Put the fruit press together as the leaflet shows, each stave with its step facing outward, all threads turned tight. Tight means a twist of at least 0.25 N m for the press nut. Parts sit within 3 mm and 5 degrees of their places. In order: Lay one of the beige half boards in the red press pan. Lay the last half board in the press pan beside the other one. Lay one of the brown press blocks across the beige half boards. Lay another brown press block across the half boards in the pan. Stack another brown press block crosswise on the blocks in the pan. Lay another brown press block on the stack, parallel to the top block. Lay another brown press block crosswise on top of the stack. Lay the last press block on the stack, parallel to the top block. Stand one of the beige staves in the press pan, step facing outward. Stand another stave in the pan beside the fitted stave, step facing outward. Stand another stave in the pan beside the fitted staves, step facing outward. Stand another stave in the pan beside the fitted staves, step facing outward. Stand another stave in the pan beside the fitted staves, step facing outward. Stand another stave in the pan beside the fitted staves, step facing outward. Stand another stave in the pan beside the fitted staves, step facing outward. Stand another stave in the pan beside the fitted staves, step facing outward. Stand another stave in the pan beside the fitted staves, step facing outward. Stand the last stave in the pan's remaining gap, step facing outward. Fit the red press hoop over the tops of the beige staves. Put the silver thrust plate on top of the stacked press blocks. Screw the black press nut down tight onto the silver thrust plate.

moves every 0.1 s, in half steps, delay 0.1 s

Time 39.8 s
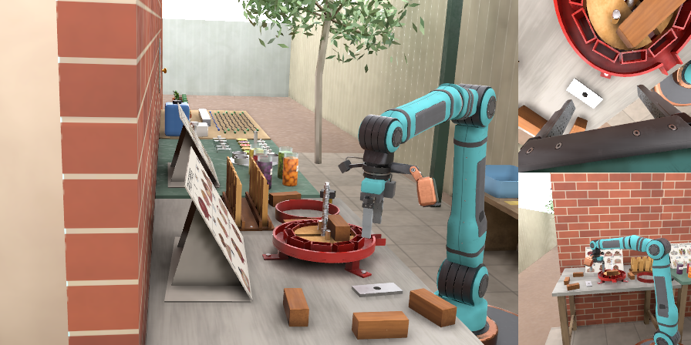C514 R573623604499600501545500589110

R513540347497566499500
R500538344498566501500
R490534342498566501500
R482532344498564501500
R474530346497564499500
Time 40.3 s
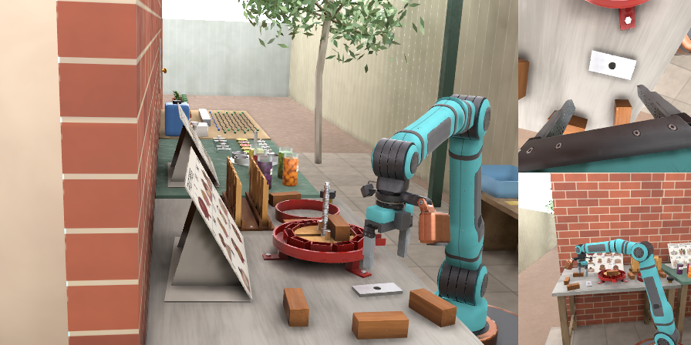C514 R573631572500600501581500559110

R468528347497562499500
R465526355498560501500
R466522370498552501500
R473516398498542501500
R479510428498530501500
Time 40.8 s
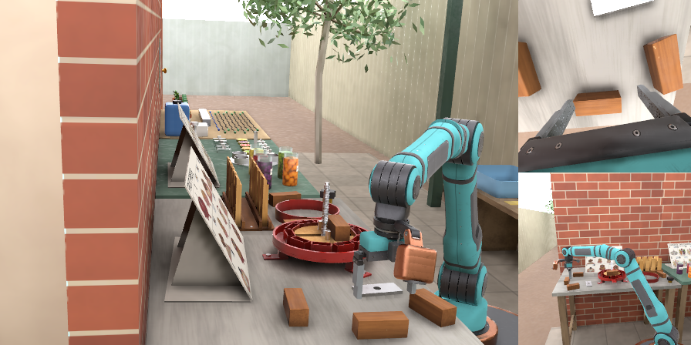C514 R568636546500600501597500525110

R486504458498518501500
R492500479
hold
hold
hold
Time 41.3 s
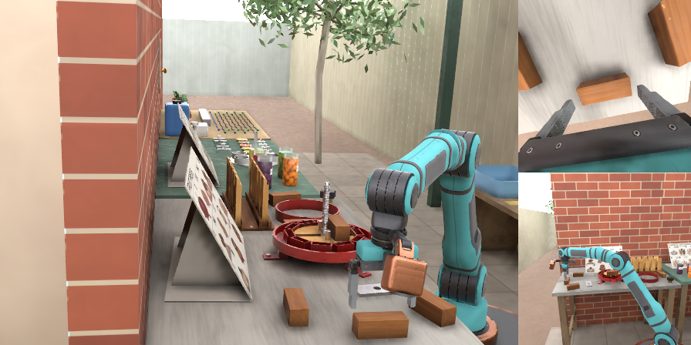C514 R565637538500600500599500514110

R503508501
R502520499
R502534499
R501540502
R501538502
R501532502
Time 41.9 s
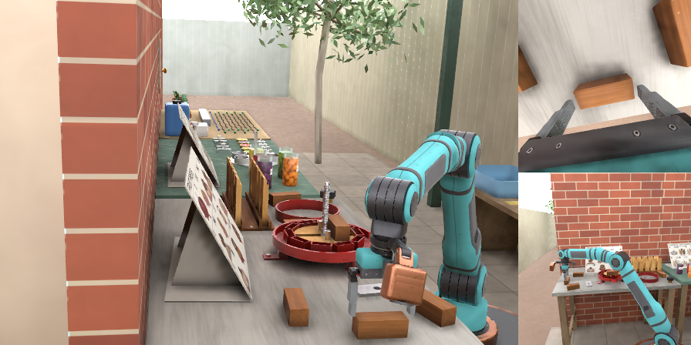C514 R565643537500600500599500514110

R501520502
R501510502500500500460
R502500504500500500460
R502496504500500500460
R501496502500500500490
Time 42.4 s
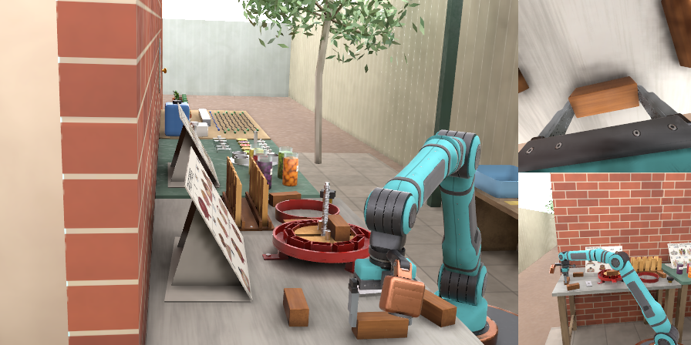C514 R565647537500600500599500514103

R501494502500500500490
R501486502500500500490
R501474506
R496458520498508501500
R489448541498516501500
R477442571500530500500
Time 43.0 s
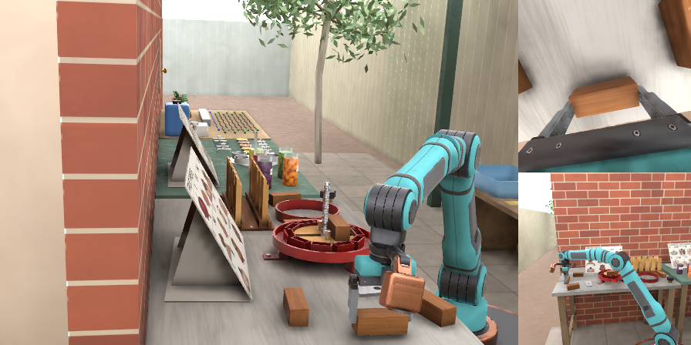C514 R565644538500600500599500514103

R468442598500542500500
R462446619500552500500
R459452631500558500500
R457458636500560500500
R454462638501562502500
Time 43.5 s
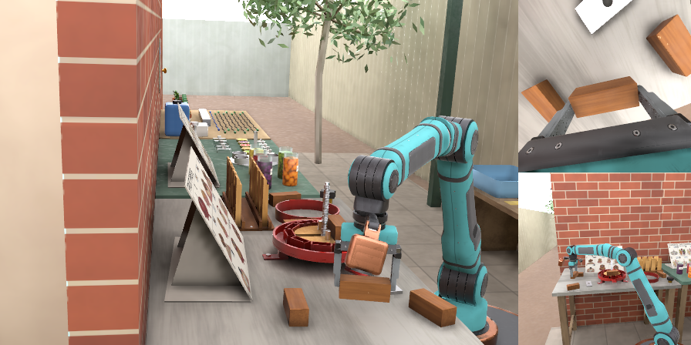C514 R557633560500600499598500480103

R454466638501562502500
R454468640501562502500
R455470642500562500500
R455472642502562499500
R455474642502562499500
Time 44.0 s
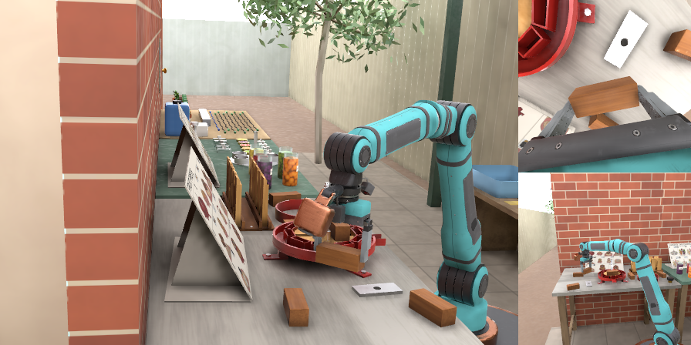C514 R548627585500600499582500443103

R457478641503562501500
R461480644501562502500
R463484644501562502500
R466488645501560502500
R472494640501558502500
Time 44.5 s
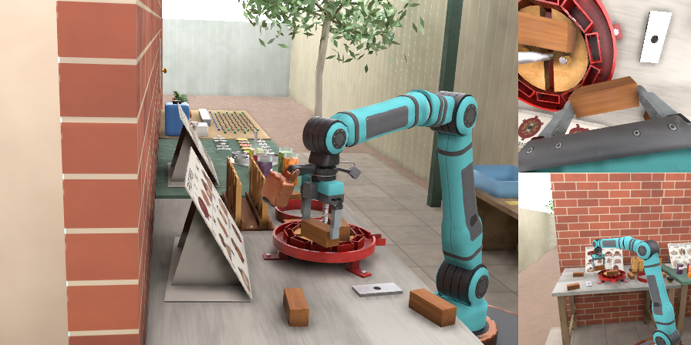C514 R539624613500600499550499413103

R484506628502550499500
R497514608502540499500
R506520577502526499500
R510520548501514502500
R510514524
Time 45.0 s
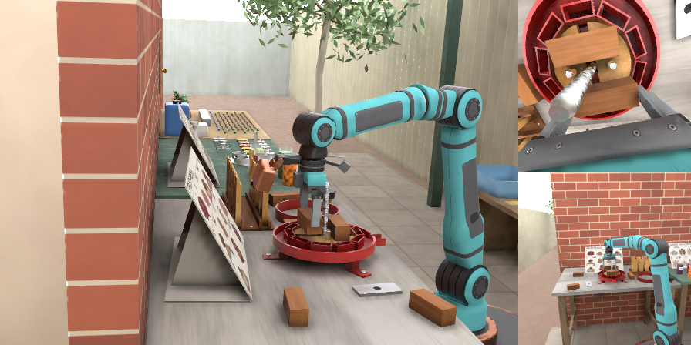C514 R535625638501600500518500402103

hold
hold
hold
R504504503
R505512502499500498500
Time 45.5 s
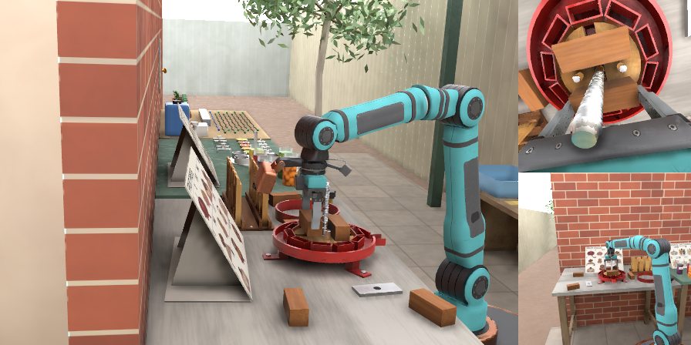C514 R536628641500600500515500401103

R505516502
R504516503
R504510503
hold
hold
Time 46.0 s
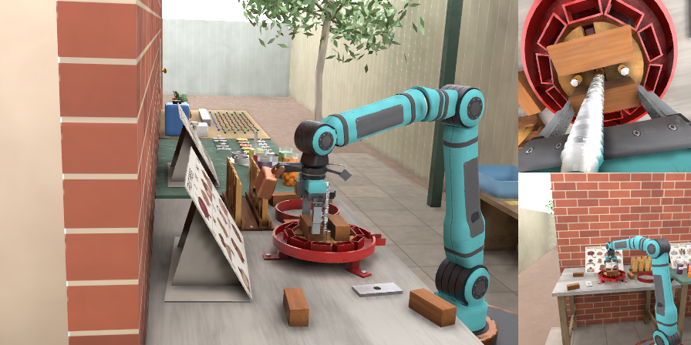C514 R537631641501600500515500401103

R501498502
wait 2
R501496502500500500500
R501498502500500500510
hold
R501496502
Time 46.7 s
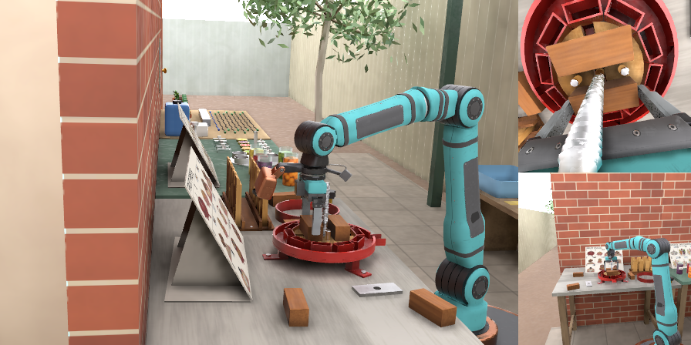C514 R537631641501600500515500401110

R501486502
R502470504
R502444504
R503418505500502500500
R503388510500508500500
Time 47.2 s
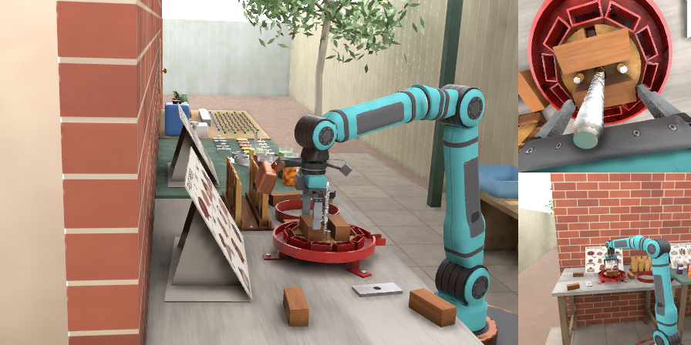C514 R537624641501600500515500401110

R501372520500516500500
R500378533500528500500
R499402549500540500500
R499438567500556500500
R498472579500566500500
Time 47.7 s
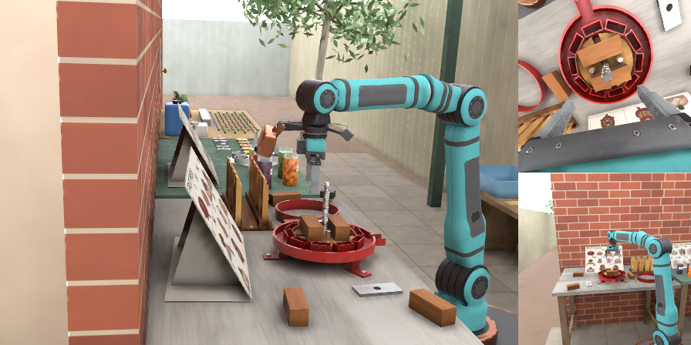C514 R537603646501600500498500400110

R500506587500574500500
R497534590500576500500
R498556592503578501500
R498568592503578501500
R500576591503578501500
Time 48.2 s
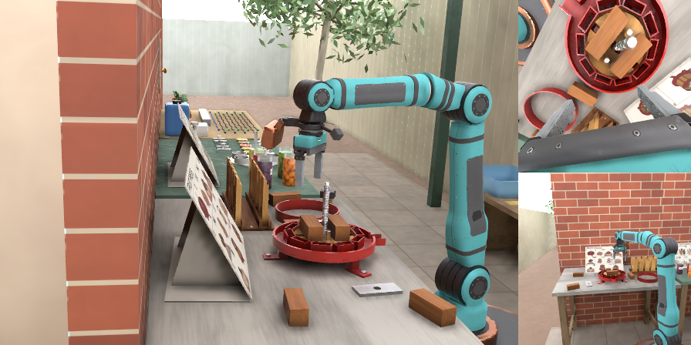C514 R536609665500600500443500418110

R499580589500578500500
R499586589500578500500
R498590588500576500500
R498588579503566501500
R500580564503552501500
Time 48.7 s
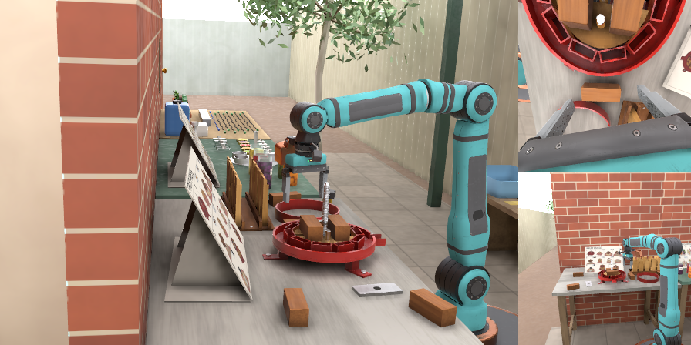C514 R535625681500600499410500456110

R500564542503534501500
R501546524500520500500
R501526511500510500500
hold
hold
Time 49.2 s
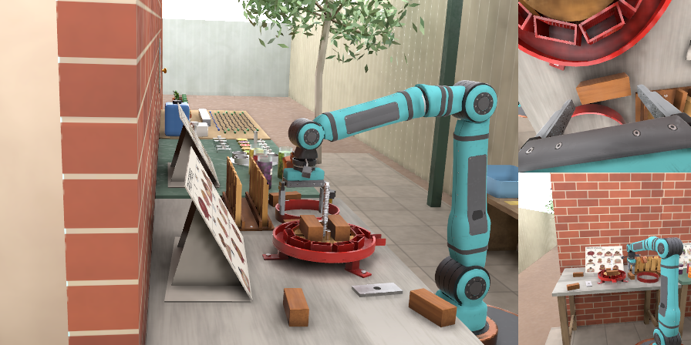C514 R534637689500600500403500475110

R503498501
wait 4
R502498499
hold
hold
R503510501
R503522501
R503534501
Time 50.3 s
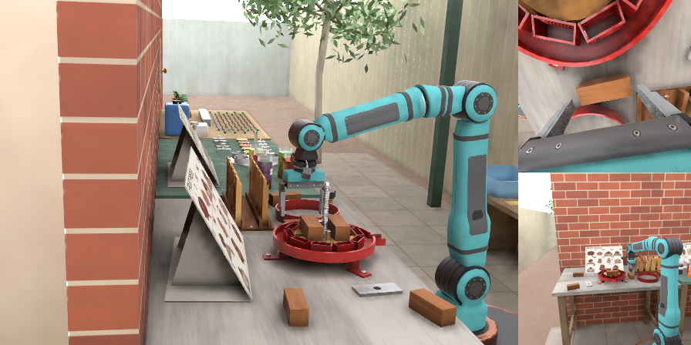C514 R535639689500600500403500475110

R503538501
R503538501
R503534501
R500522500
hold
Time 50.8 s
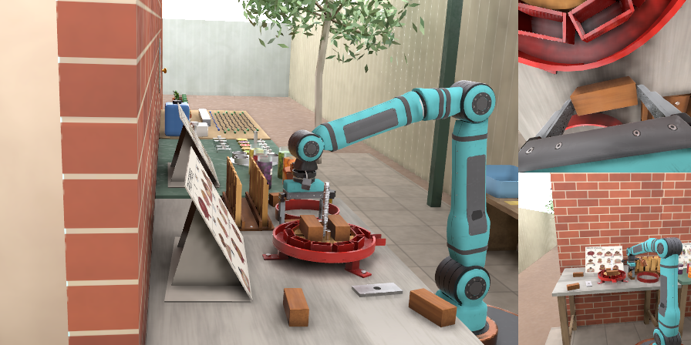C514 R535646689500600500403500475110

hold
hold
R503498501500500500460
R503498501500500500460
R503498501500500500460
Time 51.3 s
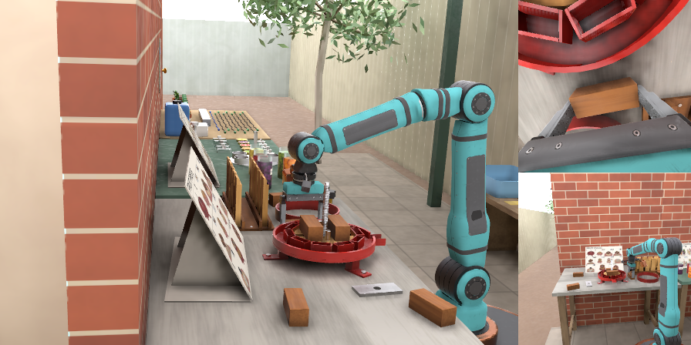C514 R535647689500600500403500475103

R503498501500500500490
R503492501500500500490
R503482501500500500490
R502460499
R504434494
R506408479500502500500
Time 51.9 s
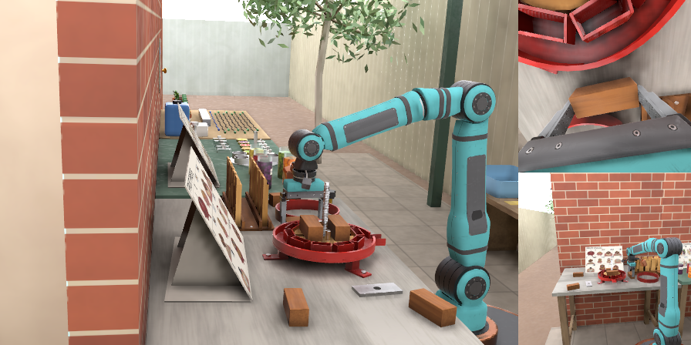C514 R535643689500600500403500475103

R512388461500504500500
R518384436500508500500
R523390415500510500500
R529406395500510500500
R533428380500510500500
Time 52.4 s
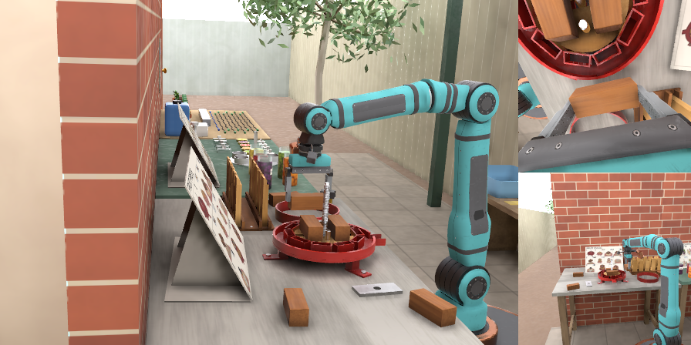C514 R538620675500600501402500481103

R533454380
R532484387497506499500
R524502408
R519512433
R512510461
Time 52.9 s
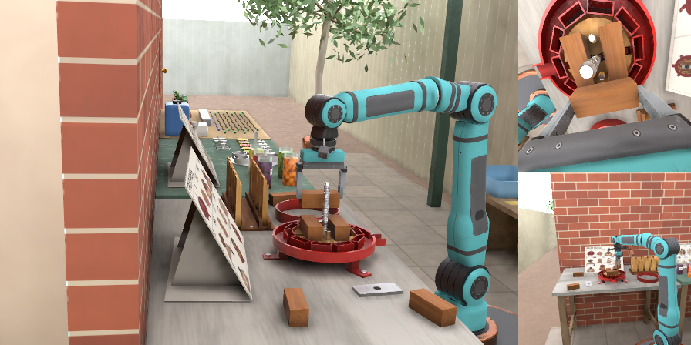C514 R544616654500600500401500485103

R506506481
hold
hold
hold
hold
R502506499
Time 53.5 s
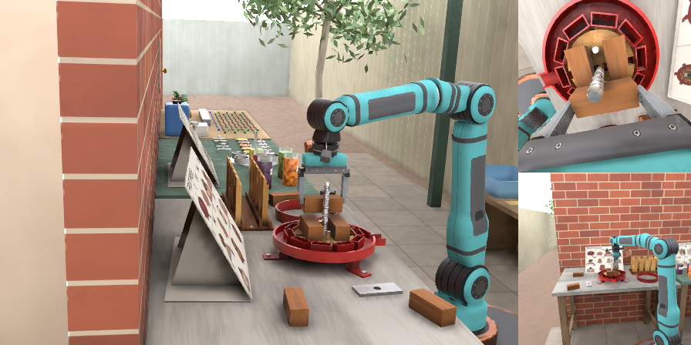C514 R545617651500600500401500485103

R504512498
R503518496
R502516499498500501500
R503510501
hold
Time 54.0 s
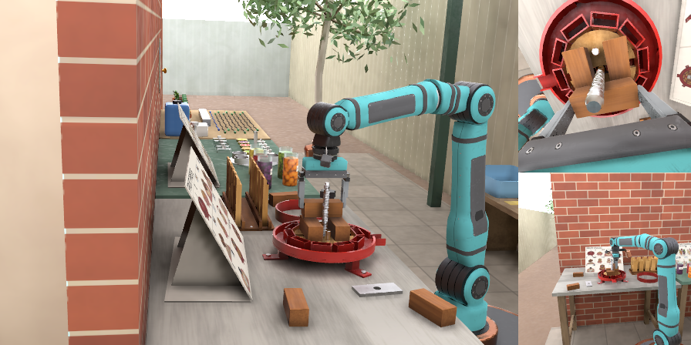C514 R545620651500600499401500485103

hold
hold
R501498502500500500510
hold
R501496502
